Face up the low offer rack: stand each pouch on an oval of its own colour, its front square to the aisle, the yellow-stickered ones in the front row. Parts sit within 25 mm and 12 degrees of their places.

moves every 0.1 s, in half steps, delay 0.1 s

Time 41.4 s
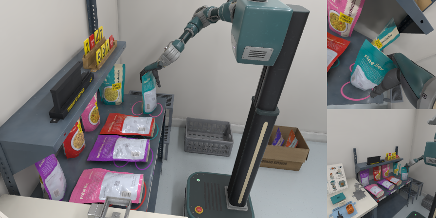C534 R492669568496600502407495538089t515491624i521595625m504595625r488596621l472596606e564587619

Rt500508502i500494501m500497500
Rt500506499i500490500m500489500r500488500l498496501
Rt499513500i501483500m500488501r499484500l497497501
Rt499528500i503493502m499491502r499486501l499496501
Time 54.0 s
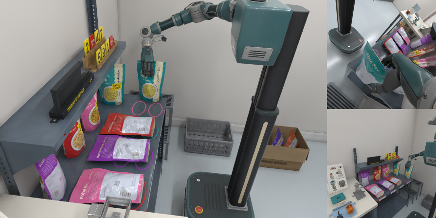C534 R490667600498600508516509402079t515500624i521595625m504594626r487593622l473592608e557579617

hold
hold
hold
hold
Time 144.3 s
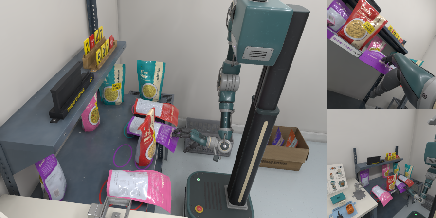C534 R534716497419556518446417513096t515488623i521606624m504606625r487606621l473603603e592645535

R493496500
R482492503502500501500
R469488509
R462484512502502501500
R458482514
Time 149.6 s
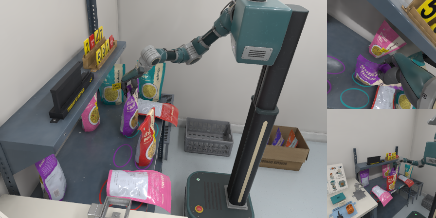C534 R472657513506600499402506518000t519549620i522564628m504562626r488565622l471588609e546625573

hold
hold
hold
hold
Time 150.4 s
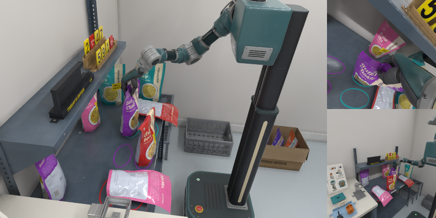C534 R472657513506600499402506518000t519549620i522564628m504562626r488565622l472583609e546625573

hold
hold
hold
hold
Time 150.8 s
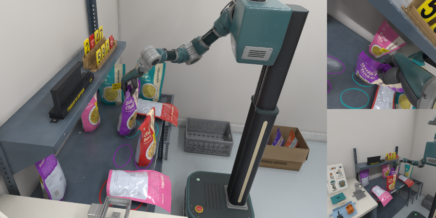C534 R472657513506600499402506518000t520549620i522564628m504562626r488565622l472583609e546625573

hold
hold
hold
hold
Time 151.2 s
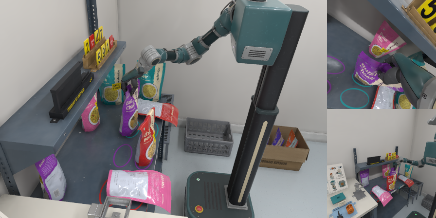C534 R472657513506600499402506518000t520549620i522564628m504562626r488565622l472583609e546625573

hold
hold
hold
hold
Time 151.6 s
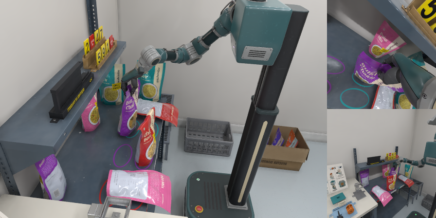C534 R472657513506600499402506518000t519549620i522564628m504562626r488565622l472583609e546625573

hold
hold
hold
hold
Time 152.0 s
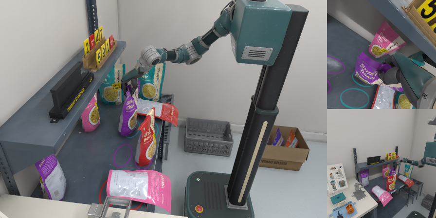C534 R472657513506600499402506518000t519549620i522564628m504562626r488565622l472583609e546625573

hold
hold
hold
hold
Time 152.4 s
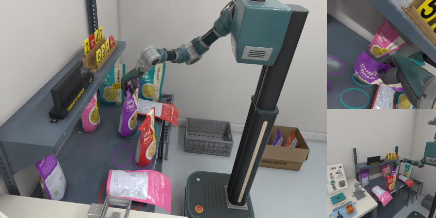C534 R472657513506600499402506518000t519549620i522564628m504562626r488565622l472583609e546625573

hold
R495500497501500506500
R489502495502500508500
R486506492502500508500
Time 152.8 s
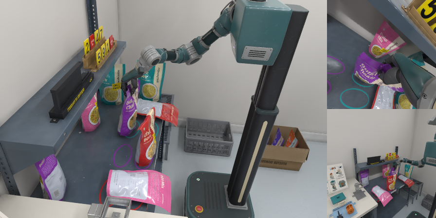C534 R471657513505600499402505518000t519549620i522564628m504562626r488565622l472583609e546625573

R486504492502500508500
hold
hold
R501496498
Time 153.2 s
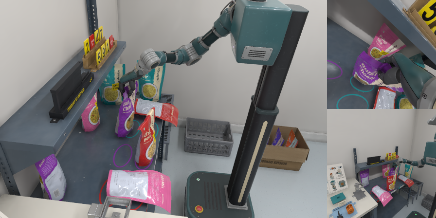C534 R468658512500600501402500518000t519549620i522564628m504562626r488565622l472583609e546625572

hold
hold
R501504498499500502500
R503510499
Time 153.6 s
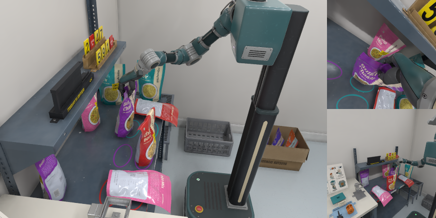C534 R468658512500600500402500518000t519549620i522564628m504562626r488565622l472583609e546625572

R503510499
hold
hold
hold
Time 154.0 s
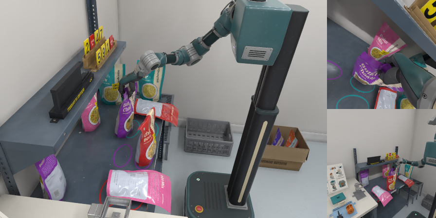C534 R468660512500600500402500518000t519549620i522564628m504562626r488565622l472583609e547626572

R504498498501500503500t496486504i499496497m500498499r500496500l500481501
R504496498t494473505i499503497m500505499r500501500l500487501
R504496498501500506500t494465503i499510496m501512499r500508500l501496500
R501500498501500506500t498474501i499517498m500516500r500510500l501510499
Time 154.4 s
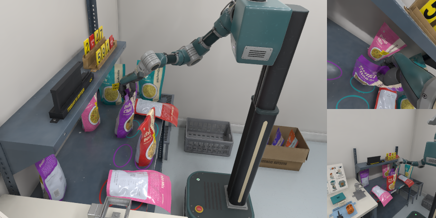C534 R468660512498600500402498518010t516537623i521562625m504562625r488563622l472570610e547626572

R501510498501502506500t500484499i500517500m500517500r500515500l500515499
R501520498t501489500i500516502m500516501r500517500l501513500e502502501
R500534496502504501500t501492500i500511501m500512500r500514500l501509500
R498540496502506501500r500509500
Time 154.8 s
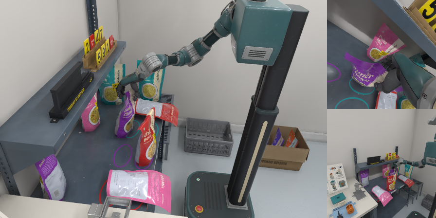C534 R468661512495600501402495519059t514509624i521583625m504583625r487581622l472586609e548627572

R498540496502506501500i500502500l500503499
R499530497499504502500
R501516498500502500500
hold
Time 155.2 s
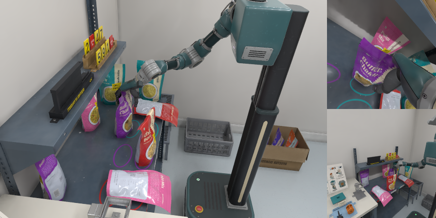C534 R467669512495600501403495523070t515504624i521589625m504590625r487590622l473590609e549628570

hold
R502500497
hold
hold
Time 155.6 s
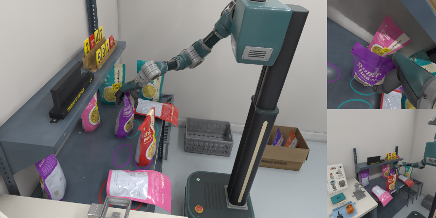C534 R467670512495600502403495523070t515504624i521589625m504590625r487590622l473590609e549628570

hold
R504498498
hold
hold
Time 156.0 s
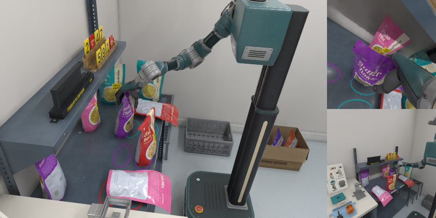C534 R467670512495600501403495523070t515504624i521589625m504590625r487590622l473590609e549628570

hold
Rt500513500i500488500m500488500r500488500l497504499
Rt500527500i501488501m499491502r499486500
Rt500529499i503493502m499492503r499487500
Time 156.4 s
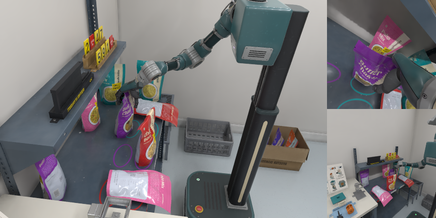C534 R467670512495600501403495523065t515507624i521586626m504587625r487587622l473590609e549629570

Rt502529496i502493502m500491502r500488500
Rt504528493i501493501m500489500r501489500
Rt504524493i499491501m501487499
Ri499490500m501487498
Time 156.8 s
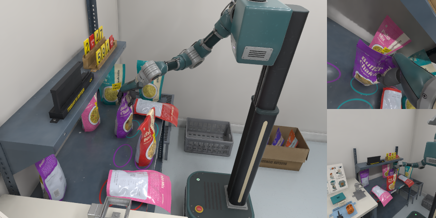C534 R467670512495600501403495523021t516540622i523576628m503575628r487569622l470593608e549629570

Ri499488499m501487497
Rt501510495i499486498m500489497
Ri499486498
Ri499487498
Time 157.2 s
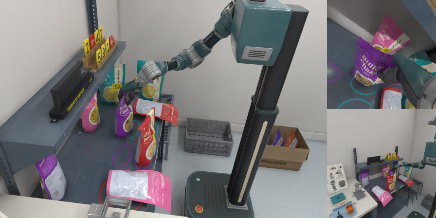C534 R467670512495600501403495523005t518548621i523570628m504566627r488566622l470593608e549629570

Ri499487497
hold
hold
R501486498i498490498
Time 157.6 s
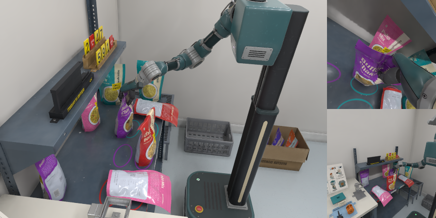C534 R467670512495600501403495523002t517547621i523564628m504564627r488566622l470593608e549629570

R502470497
R500452496
R501442494
R499440486499498502500e478484498
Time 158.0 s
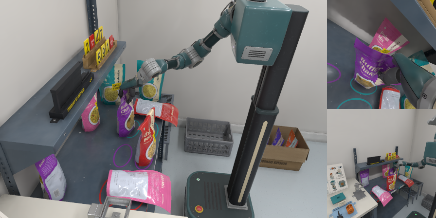C534 R467665512495600501403495523002t517547621i521564628m504564627r488566622l470593608e548628570

R501446472
R501462449500494500500
R501476426500490500500
R503490408500488500500
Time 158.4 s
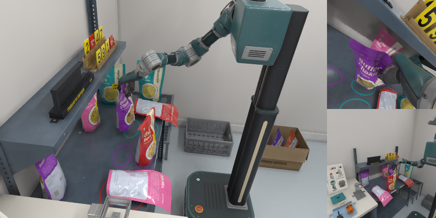C534 R467655507494600501402494521002t517546622i521564628m504564627r488566622l470593608e544626568

R503496399500488500500
R504500397500488500500e475492430
R504500397500488500500e476488432
R504500402500488500500e478486433
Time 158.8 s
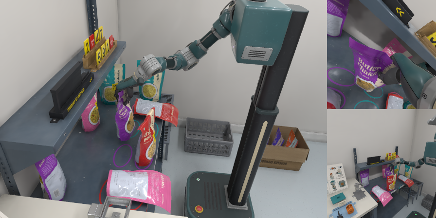C534 R467655488495600501401495513002t517546622i521563628m504564627r488566622l470593608e539625554

R504498406499488502500e476480440
R502498424499490502500e471472459
R501496444499492502500e471470475
R502496473e481480488
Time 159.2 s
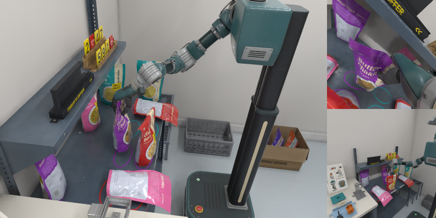C534 R468655469494600501400494505003t517546622i521563628m504564627r488566622l470593608e534621543

R504496490
hold
hold
hold
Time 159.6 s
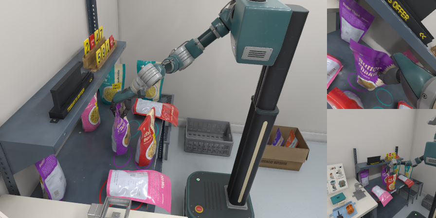C534 R468655466494600500400494503003t516546622i521563628m504564626r488566622l470593608e532619541

hold
hold
hold
hold
